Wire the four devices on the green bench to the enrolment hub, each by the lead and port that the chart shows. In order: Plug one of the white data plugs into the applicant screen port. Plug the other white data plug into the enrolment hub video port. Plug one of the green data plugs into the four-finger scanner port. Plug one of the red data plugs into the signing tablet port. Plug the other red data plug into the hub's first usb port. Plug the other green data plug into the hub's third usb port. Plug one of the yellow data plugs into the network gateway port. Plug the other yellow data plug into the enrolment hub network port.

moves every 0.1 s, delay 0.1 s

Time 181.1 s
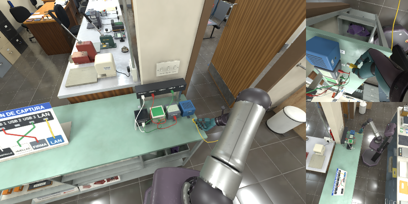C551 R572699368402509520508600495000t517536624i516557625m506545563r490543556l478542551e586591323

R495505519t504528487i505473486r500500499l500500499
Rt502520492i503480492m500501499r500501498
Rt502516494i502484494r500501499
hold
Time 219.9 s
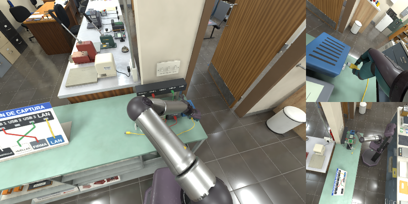C551 R569700376501600508599498517002t515534624i516558626m507545563r490543556l478541551e485598319

hold
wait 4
R501500499500499500500
R502500499
hold
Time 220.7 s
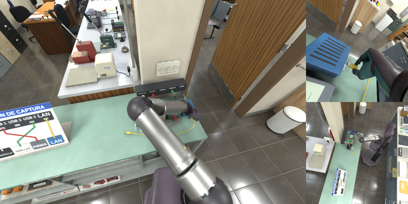C551 R569700376501600509599498517002t515534624i516558626m507545563r490543556l478541551e485598319

hold
R501499499
hold
Rt506526489i505474488
hold
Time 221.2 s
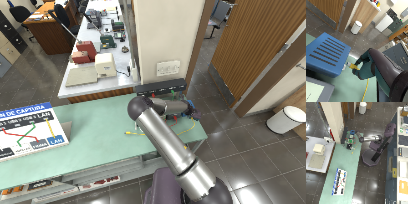C551 R569700376501600509598498517002t515534624i516558626m507545563r490543556l478541551e486598319

R500499501
R500499505499499501500
R500499507t501526489
R500500507499499502500
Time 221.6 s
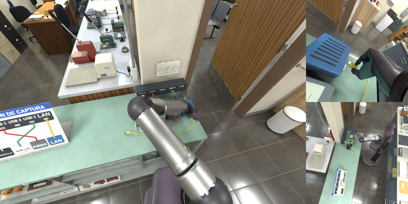C551 R569700377501600508598498518002t519534624i516558626m507545563r490543556l478541551e486598320

R499500505
R499500504
R500499503500500500500t499526489
hold
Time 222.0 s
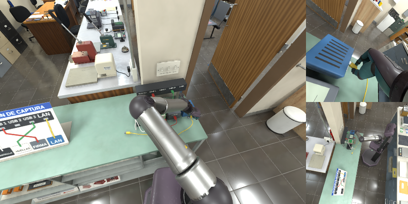C551 R568700379499600507598500518002t519534624i516558626m507545563r490543556l478541551e487598321

R500499502
R499498501
R498498502
hold
